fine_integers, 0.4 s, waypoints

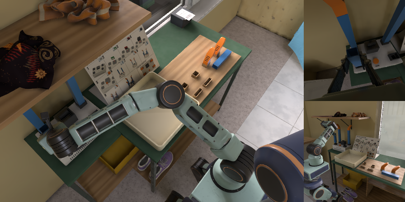R 655 380 270, 69 1 -72, 2 -100 0, 35. Base. Camera 96 402 1095, 36 -41 -84, -75 -66 0
65464,38033,26976,-29075,-218,-11725,3460,0,0,0

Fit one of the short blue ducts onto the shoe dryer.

65329,38085,24730,-29170,-286,-11746,2383,-2,-9,0
